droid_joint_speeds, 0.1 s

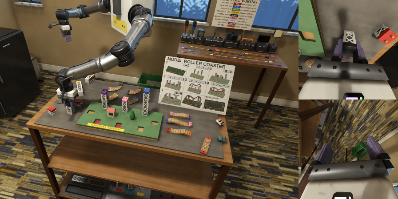R joints 35 66 -39 127 73 -100 50, 385 -340 207, 0 0 -100, 0 -100 0, 94. L joints 74 44 -100 75 84 -67 78, 583 338 70, 0 0 -100, 70 -71 0, 29. Torso joints 421. Base. Camera 754 1316 782, -48 -65 -58, -83 56 6

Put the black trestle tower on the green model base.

[0.00, 0.00, 0.00, 0.00, 0.00, 0.00, 0.00, 0.00, 0.06, 0.10, 0.01, 0.17, -0.01, -0.06, -0.11, 1.00, 0.000, 0.000, 0.000, 0.00]
